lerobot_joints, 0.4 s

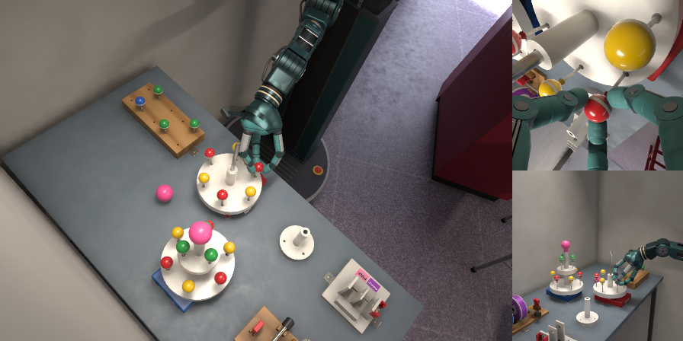R joints -16 -14 113 -13 -34 -130, 452 140 118, 44 44 -78, -89 32 -32, 21, tips 0 -19 152, 16 9 152, -17 10 152. Torso joints 772. Camera 872 328 913, -45 -20 -87, -64 75 15
{"j1.pos": -16.4, "j2.pos": -13.8, "j3.pos": 113.5, "j4.pos": -13.4, "j5.pos": -34.0, "j6.pos": -130.1, "grip.pos": 15, "thumb_x.pos": 0.0, "thumb_y.pos": -18.5, "thumb_z.pos": 151.8, "index_x.pos": 16.3, "index_y.pos": 9.4, "index_z.pos": 152.1, "middle_x.pos": -17.1, "middle_y.pos": 9.9, "middle_z.pos": 151.9, "t1.pos": 772.2}

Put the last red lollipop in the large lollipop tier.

{"j1.pos": -16.3, "j2.pos": -13.8, "j3.pos": 113.6, "j4.pos": -13.4, "j5.pos": -34.1, "j6.pos": -130.1, "grip.pos": 19, "thumb_x.pos": 0.0, "thumb_y.pos": -22.5, "thumb_z.pos": 152.1, "index_x.pos": 19.5, "index_y.pos": 11.1, "index_z.pos": 152.6, "middle_x.pos": -20.3, "middle_y.pos": 11.6, "middle_z.pos": 152.4, "t1.pos": 772.2}
